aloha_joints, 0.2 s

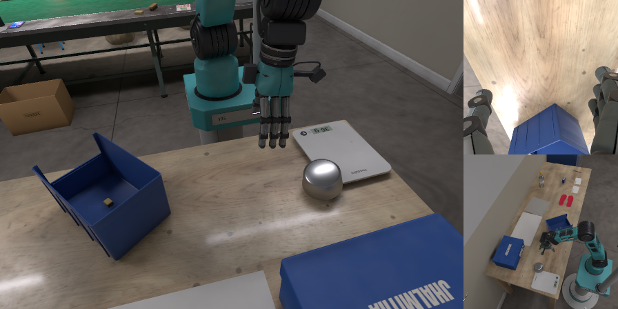R joints -10 20 110 14 52 2, 438 25 1041, 0 -15 -99, 100 -3 0, 106, tips 0 -60 122, 19 61 123, 0 62 123, -19 59 123. Camera 869 -121 1360, -74 13 -66, 22 97 -5
[-0.182, 0.350, 1.911, 0.238, 0.899, 0.030, 1.00, 0.000, -0.060, 0.122, 0.019, 0.061, 0.123, 0.000, 0.062, 0.123, -0.019, 0.059, 0.123]

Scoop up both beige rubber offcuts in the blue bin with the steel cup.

[-0.340, 0.414, 1.870, 0.409, 0.880, -0.051, 1.00, 0.000, -0.064, 0.122, 0.019, 0.063, 0.123, 0.000, 0.063, 0.123, -0.019, 0.062, 0.123]
